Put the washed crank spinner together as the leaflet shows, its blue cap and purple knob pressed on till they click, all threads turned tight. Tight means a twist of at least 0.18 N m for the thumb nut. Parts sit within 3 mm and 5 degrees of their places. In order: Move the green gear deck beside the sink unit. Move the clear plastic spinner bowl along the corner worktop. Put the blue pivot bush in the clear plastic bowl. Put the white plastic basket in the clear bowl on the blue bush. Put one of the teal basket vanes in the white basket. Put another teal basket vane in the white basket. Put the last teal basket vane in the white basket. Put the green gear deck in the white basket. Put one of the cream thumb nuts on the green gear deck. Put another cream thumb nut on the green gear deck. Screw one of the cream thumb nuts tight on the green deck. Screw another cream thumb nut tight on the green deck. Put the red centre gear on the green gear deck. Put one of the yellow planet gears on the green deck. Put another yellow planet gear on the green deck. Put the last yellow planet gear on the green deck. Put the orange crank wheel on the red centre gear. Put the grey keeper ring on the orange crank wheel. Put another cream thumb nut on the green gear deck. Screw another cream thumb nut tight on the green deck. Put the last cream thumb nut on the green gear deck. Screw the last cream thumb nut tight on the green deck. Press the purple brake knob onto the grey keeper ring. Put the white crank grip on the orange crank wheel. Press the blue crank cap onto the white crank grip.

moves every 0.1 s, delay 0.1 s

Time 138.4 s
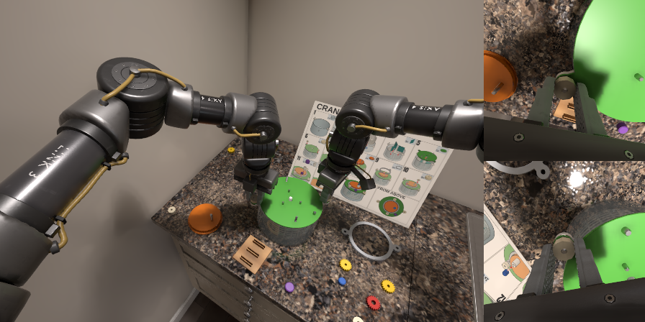C544 R563643355500600500430500428024e600551313 L509643352500600500588500452024e456550333

L501500500500522500500
L501500500500542500500e504487498
L501500499500553500500
L501500499500551500500
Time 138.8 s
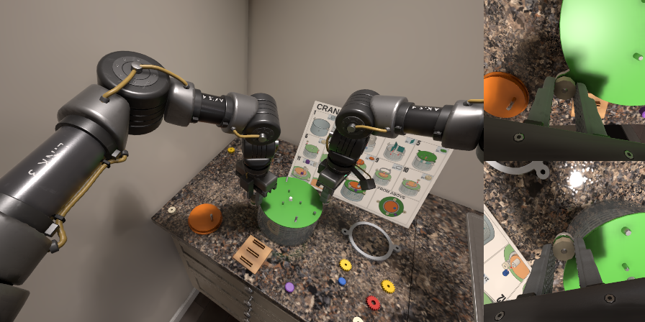C544 R563643355500600500430500429024e600551313 L509643352500600501563500422024e457548333

L501500499499535500500
hold
hold
hold
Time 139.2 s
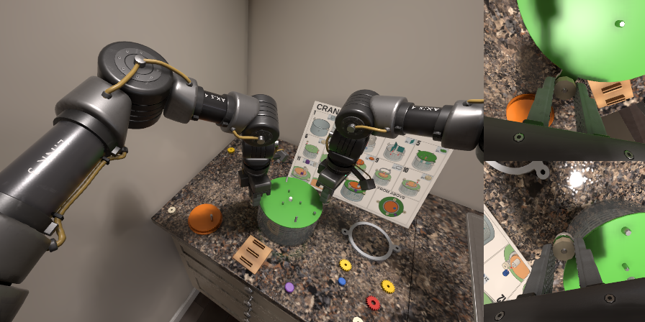C544 R563643355500600500430500429024e600551313 L508643352500600500528500404024e458545332

R500500500500500500511 L501500499500501500511
hold
hold
hold
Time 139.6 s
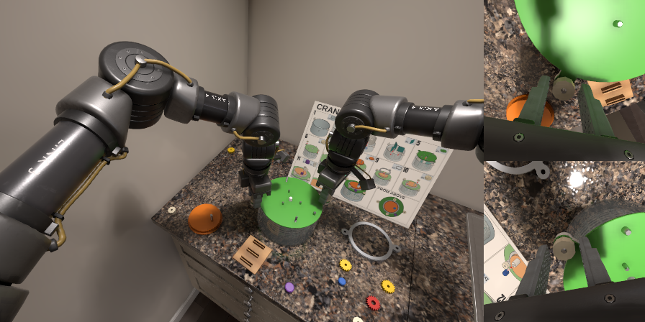C544 R563643355500600500430500429035e600551313 L509643352500600500528500404035e458545332

R500499499 L500498500500500499509
R499490497 L500486500
R497481493e503480497 L499472500500500500500
R492476477e509472493 L500464499
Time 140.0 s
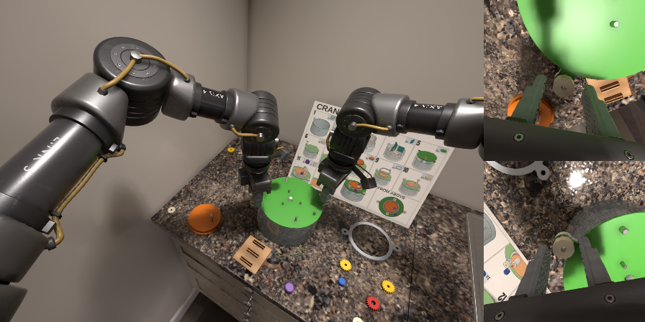C544 R562641354500600500430500429035e600551313 L509640352501600500527500404044e457543331

R488475460e515475490 L500466498
R486475450e515471488 L500479498
R485477448e511471489 L500492500
R484479449e508478491
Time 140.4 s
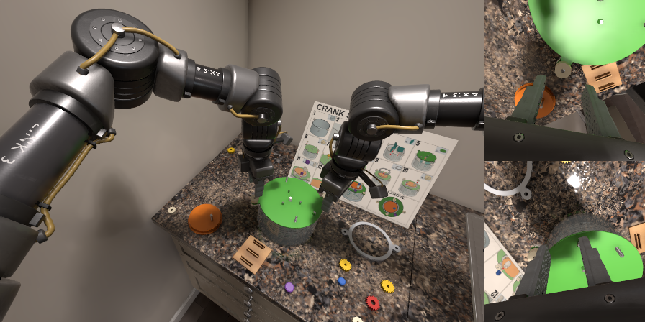C544 R558631338500600501430501429035e605539310 L509629352500600500527500404044e456534331

R485480452e505483493
R488483461
R492488472
R496494485 L500500499
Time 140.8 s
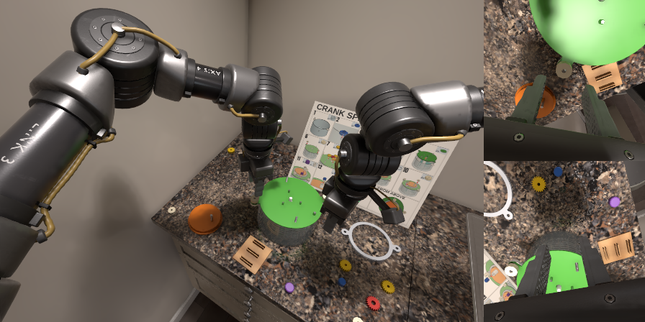C544 R553623320500600500430501429035e607531306 L509629352500600500527500404044e456534330

R498498495
hold
hold
hold
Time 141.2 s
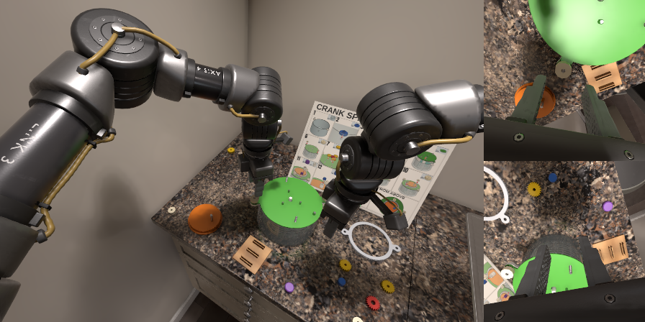C544 R552622317500600500430500429035e607530306 L509629352500600500527500404044e456534330

hold
hold
hold
hold
B500500498
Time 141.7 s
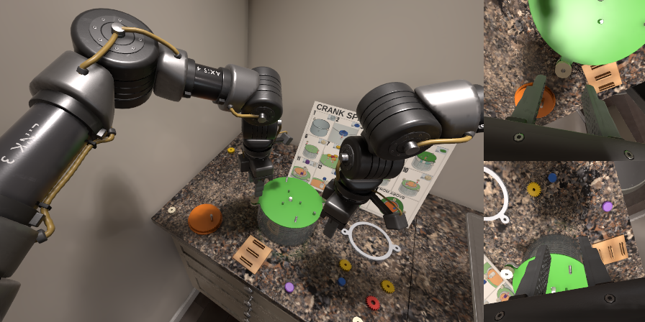C544 R552622317500600500430500429035e607530306 L509629352500600500527500404044e456534330

R499499499 B500500490
B500500479
R501500499 B500500468
R503500499 L503500499 B500500458
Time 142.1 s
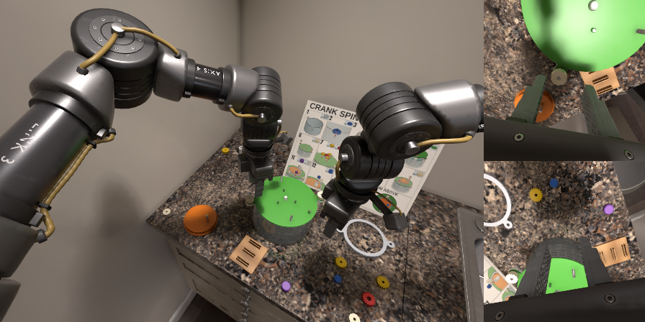C544 R552622317501600500430500429035e606530307 L509629352500600500527500404044e455534330

B500500450
B500500442
R500500499501501500500 B500500434
R500500499 L500499499 B500500429
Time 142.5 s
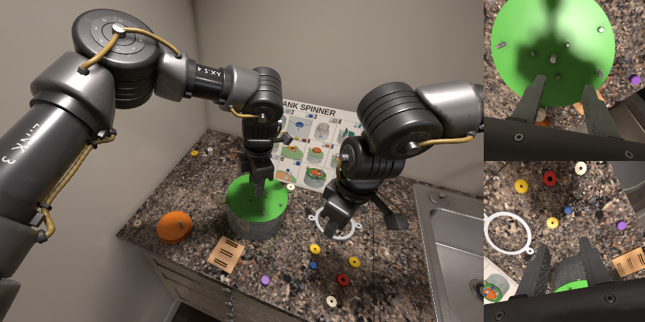C544 R552622317500600500430500429035e604530309 L509629352500600500527500404044e454534329

R501500499500500500500 L501499499 B500500424
B500500423
B500500421
B500500421
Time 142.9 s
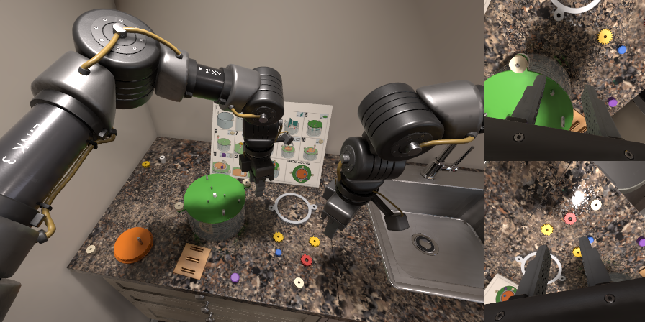C544 R552622317500600500430500429035e604530309 L509629352500600500527500404044e453534329

B500500422
B500500427
B500500431
B500500438
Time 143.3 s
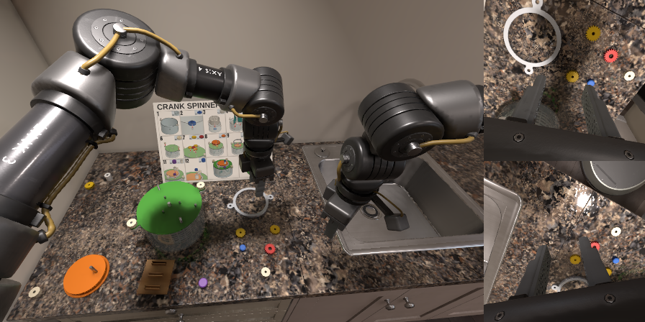C544 R552622317500600500430500429035e605530309 L509629352500600500527500404044e454534329

B500500444
B500500453
R498499500 L498500500 B500500462
B500500473
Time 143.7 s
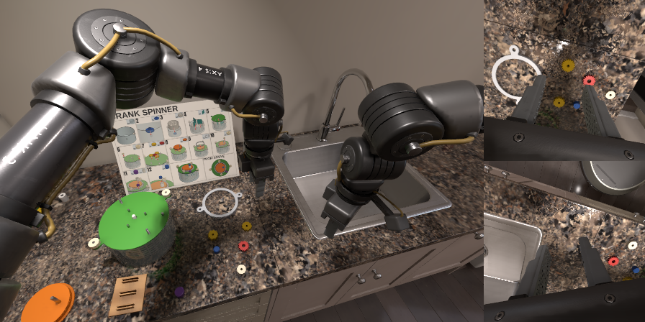C544 R552622317500600500430500429035e605530308 L509629352500600500527500404044e455534330

B500500484
R497500501 L497500500
hold
hold
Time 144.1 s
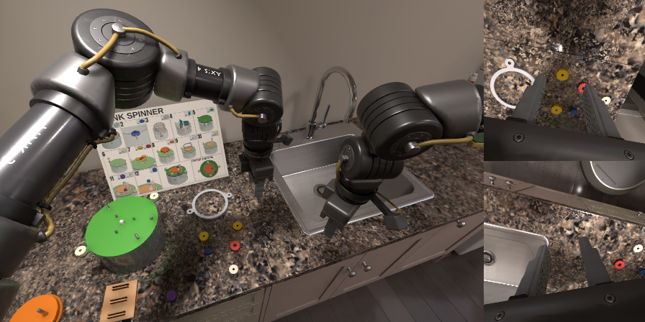C544 R551622317500600500430500429035e606530306 L509629352500600500527500404044e456534330

hold
hold
L500501499500499500500
L497506495500493501500
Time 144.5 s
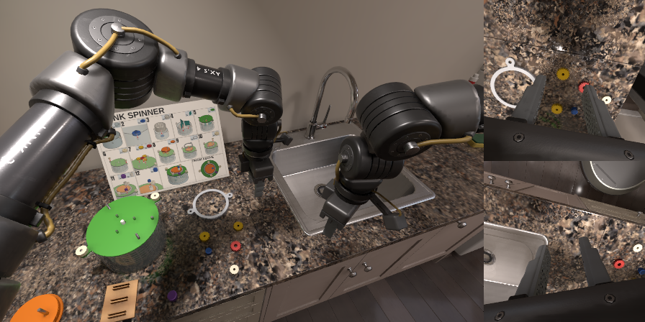C544 R551622317500600500430500429035e606530306 L509629352500600500528500404044e456534330

L492513489499484502500
L488522482498473504500
L484530475497464505500
L483534471496460505500
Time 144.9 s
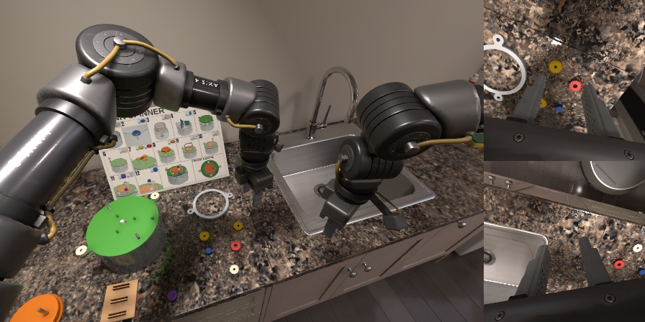C544 R551622317500600500430500429035e607530306 L505636346496600497554500416044e455539332

L483535471496459504500
L484534472495459503500
L484532472495460503500
L487526477495468502500
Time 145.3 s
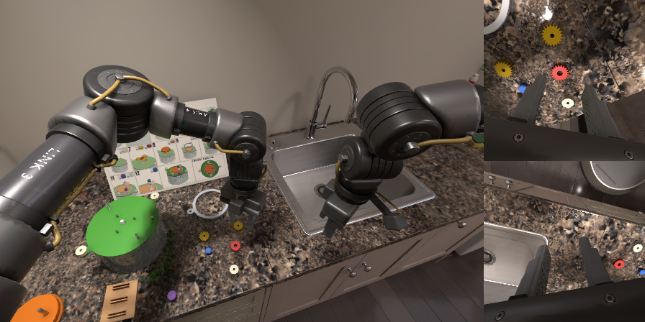C544 R551622317500600500430500429035e606530306 L498650334495599488592499461044e448554334

L491518484496478501500
L496508492498489500500
hold
L501500500
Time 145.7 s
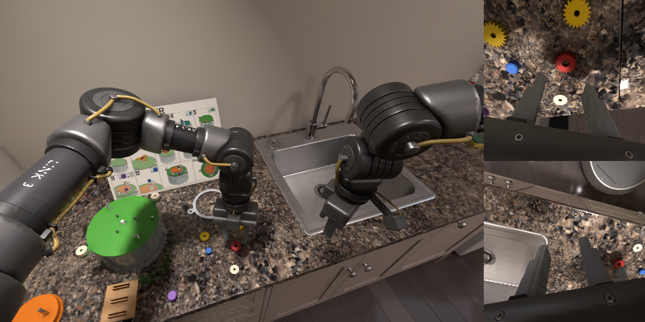C544 R552622317500600500430500429035e607530306 L495657328498598482599500488044e442563335

L501500500500500501500
L500500500
hold
L499501500
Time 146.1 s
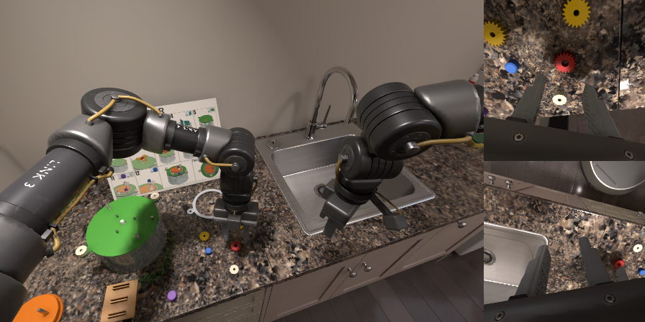C544 R551622317500600500430500429035e606530306 L495657328497598482599500488044e442563335

L499510500
L499520500e503512499
L499525501e503514498
L500525501e504515498
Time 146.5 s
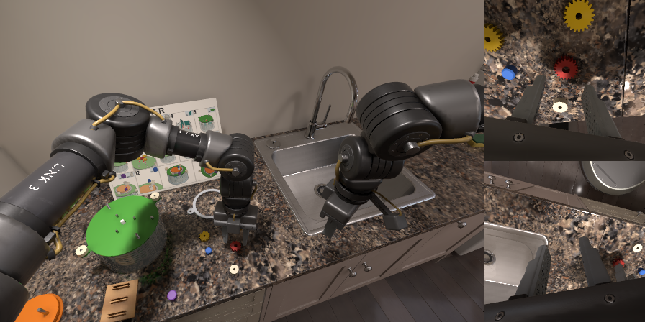C544 R551622317500600500430500429035e607530306 L495662328497598482599500488044e443566335

L500521500
L500516499
L499507500
hold
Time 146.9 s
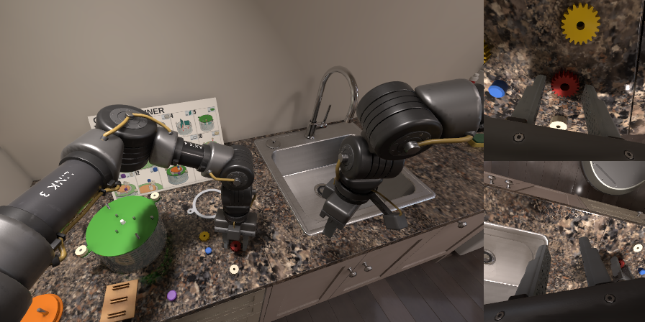C544 R551622317500600500430500429035e606530306 L495670328497598482599501488044e444571334

L500500500
L500500500501500499460
L500500500501500499460
L500500500500500500460
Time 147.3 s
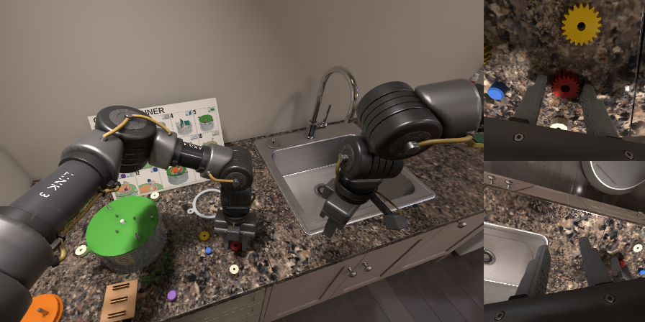C544 R551622317500600500430500429035e606530306 L495670329498599483599500488034e444572334

L500500500500500500472
L500500499500500500500
hold
hold
hold
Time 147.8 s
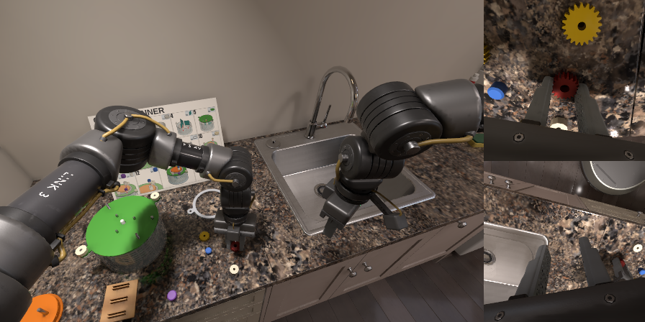C544 R551622317500600500430500429035e607530306 L495670328498599483599500488027e444572334

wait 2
L493492501
L484483501500499500500
L469475502500498500500
L456472502499498500500
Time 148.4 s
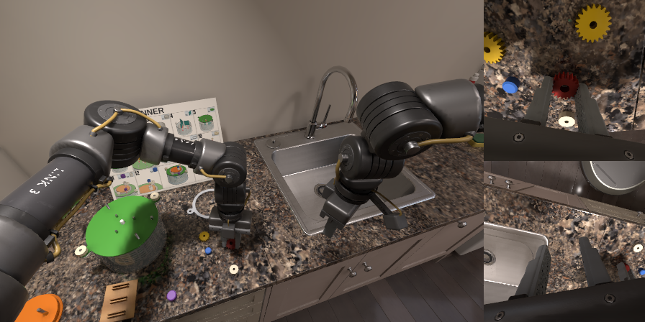C544 R551622317500600500430500429035e606530306 L490666329498599483599500489027e440569334

L449470503499498500500
L448470503499497500500
L448469503500497501500e449473491
L449469502500497501500e451473487
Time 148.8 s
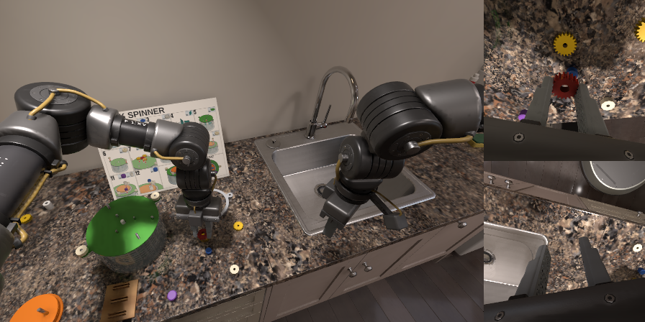C544 R552622317500600500430500429035e607530306 L469653330499599483600499493027e419560333

L449469502e454466484
L448471503499498500500e455466480
L446475503499497500500e453474476
L444482502500497500500e453486473
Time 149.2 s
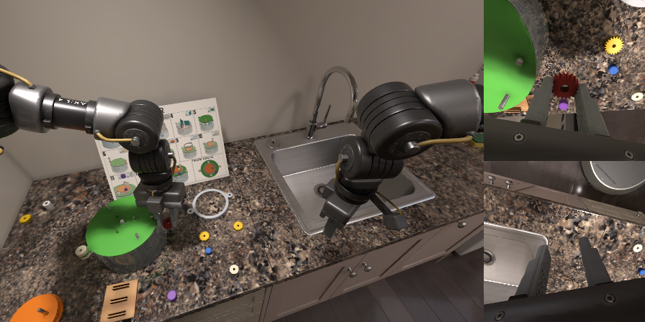C544 R551622317500600500430500429035e606530306 L447641331500598483600500496027e398547326

L443491503500497501500e456494473
L444497503500497501500e460498473
L455501503
L469501502500499500500
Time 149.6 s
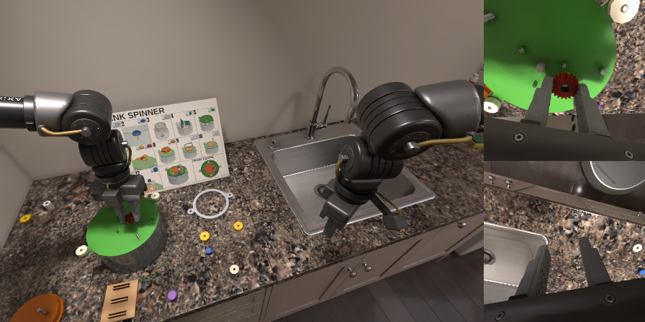C544 R552622317500600500430500429035e607530306 L424637332501599483600500501027e379543314

L484501501
hold
hold
hold
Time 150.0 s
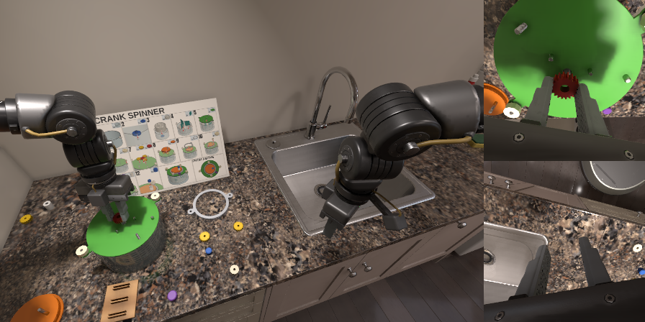C544 R552622317500600500430500429035e607530306 L418638332501598483600500501027e374544310

L500500500
hold
L500502500
L501505501
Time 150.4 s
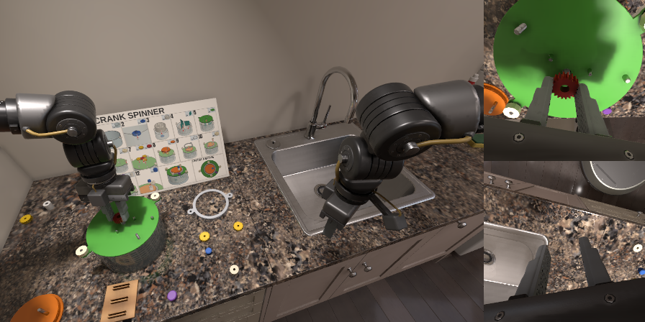C544 R551622317500600500430500429035e607530306 L418638332501598483600500501027e374544310

L501508501
L501509500
L500507500
L500503500
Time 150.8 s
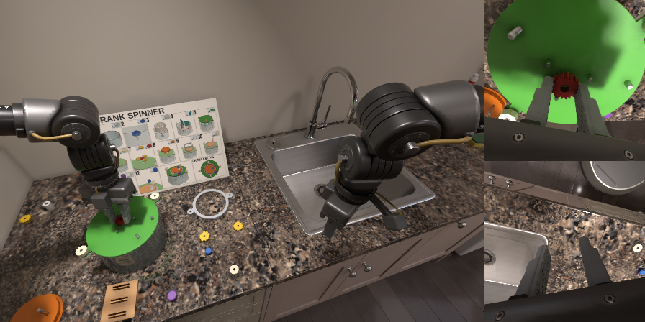C544 R551622317500600500430500429035e606530306 L418641332500598482600500501027e374546311

L500501500
hold
hold
hold
L500503500
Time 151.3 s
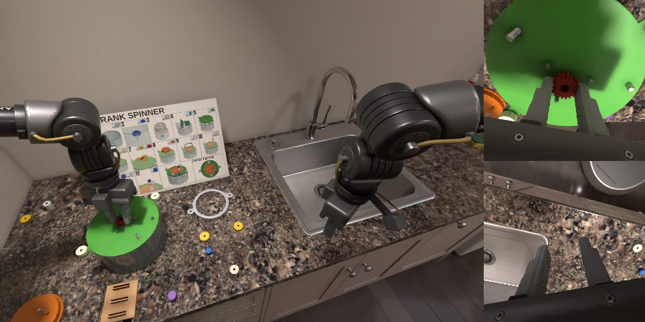C544 R551622317500600500430500429035e607530306 L418642332500598483600500501027e375546311

L500506500
L500505500
L500502499500500500511
hold
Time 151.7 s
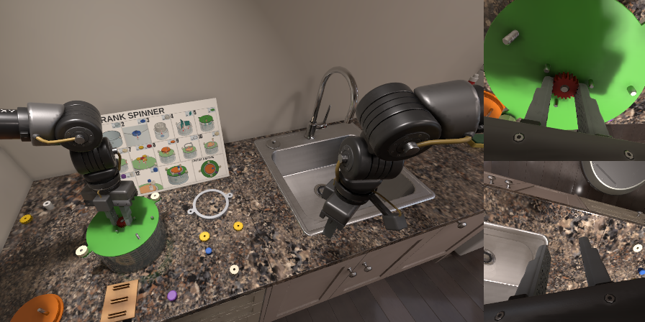C544 R551622317500600500430500429035e607530306 L418644332501598483600500501027e375547311

hold
L500500500
L500498500
L501486500
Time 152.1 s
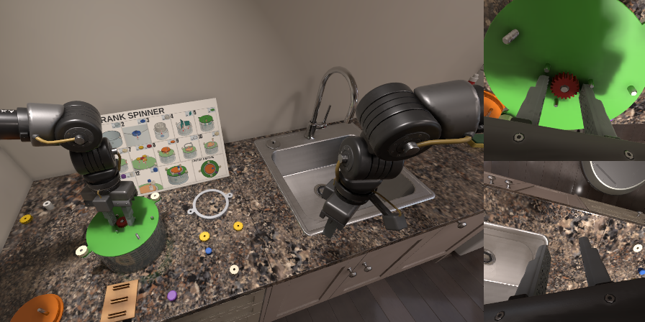C544 R551622317500600500430500429035e607530306 L418644332501598483600500501038e375547311

L506475500501503500506
L527477502503513500500
L549486504504524500500e538484526
L563494506505531499500
